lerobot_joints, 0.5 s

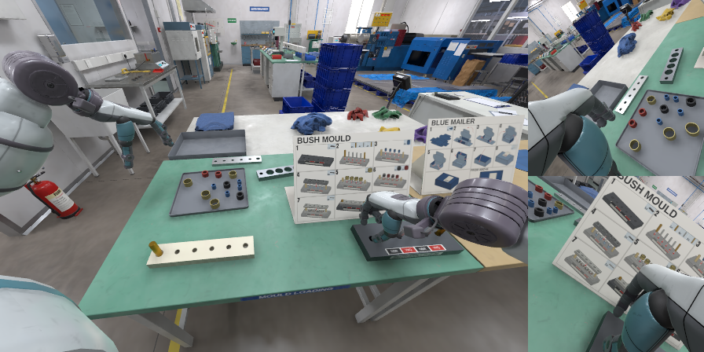R joints 105 59 -83 129 57 -60 42, 625 -114 932, 2 1 -100, 83 56 2, 20, tips 21 29 153, 23 85 155, 9 53 87. L joints 6 65 54 124 75 -91 13, 497 568 1081, 0 0 -100, -100 0 0, 119, tips 21 14 152, 30 -130 154, 6 -130 154. Torso joints 412. Base. Head 26 39. Camera 221 37 1374, 70 33 -64, 43 -90 0
{"right_j1.pos": 105.2, "right_j2.pos": 58.6, "right_j3.pos": -82.7, "right_j4.pos": 128.8, "right_j5.pos": 56.9, "right_j6.pos": -60.4, "right_j7.pos": 41.7, "right_grip.pos": 17, "right_thumb_x.pos": 21.5, "right_thumb_y.pos": 29.1, "right_thumb_z.pos": 153.5, "right_index_x.pos": 22.9, "right_index_y.pos": 85.3, "right_index_z.pos": 155.0, "right_middle_x.pos": 9.0, "right_middle_y.pos": 53.2, "right_middle_z.pos": 86.5, "left_j1.pos": 6.4, "left_j2.pos": 65.1, "left_j3.pos": 54.3, "left_j4.pos": 124.5, "left_j5.pos": 75.5, "left_j6.pos": -90.5, "left_j7.pos": 13.4, "left_grip.pos": 100, "left_thumb_x.pos": 21.4, "left_thumb_y.pos": 13.6, "left_thumb_z.pos": 151.9, "left_index_x.pos": 29.9, "left_index_y.pos": -129.6, "left_index_z.pos": 153.6, "left_middle_x.pos": 5.8, "left_middle_y.pos": -130.1, "left_middle_z.pos": 154.5, "t1.pos": 412.4, "forward.pos": 0.0, "left.pos": 0.0, "turn_left.pos": 0.0, "pan.pos": 25.6, "tilt.pos": 39.5}

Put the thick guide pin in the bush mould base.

{"right_j1.pos": 106.0, "right_j2.pos": 46.6, "right_j3.pos": -83.3, "right_j4.pos": 134.0, "right_j5.pos": 53.2, "right_j6.pos": -67.8, "right_j7.pos": 49.4, "right_grip.pos": 18, "right_thumb_x.pos": 21.5, "right_thumb_y.pos": 28.4, "right_thumb_z.pos": 153.5, "right_index_x.pos": 22.6, "right_index_y.pos": 87.6, "right_index_z.pos": 155.3, "right_middle_x.pos": 8.0, "right_middle_y.pos": 54.4, "right_middle_z.pos": 92.6, "left_j1.pos": 6.4, "left_j2.pos": 65.1, "left_j3.pos": 54.3, "left_j4.pos": 124.4, "left_j5.pos": 75.5, "left_j6.pos": -90.5, "left_j7.pos": 13.4, "left_grip.pos": 100, "left_thumb_x.pos": 21.4, "left_thumb_y.pos": 13.6, "left_thumb_z.pos": 151.9, "left_index_x.pos": 29.9, "left_index_y.pos": -129.6, "left_index_z.pos": 153.6, "left_middle_x.pos": 5.8, "left_middle_y.pos": -130.1, "left_middle_z.pos": 154.5, "t1.pos": 412.7, "forward.pos": 0.0, "left.pos": -0.1, "turn_left.pos": 0.0, "pan.pos": 25.6, "tilt.pos": 39.5}
